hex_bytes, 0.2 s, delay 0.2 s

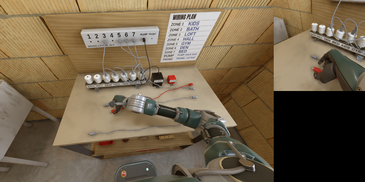R -138 552 293, -48 86 -17, -32 0 95, 17, tips 15 25 124, 15 70 126, 7 43 74, -10 40 66, -22 39 60. Base. Head -9 52. Camera 582, 0 79 61, 100 0 0

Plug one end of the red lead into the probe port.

7AC7F88788067F5804E717FF82080080E7CB801800800800800800800800800800800800800800800
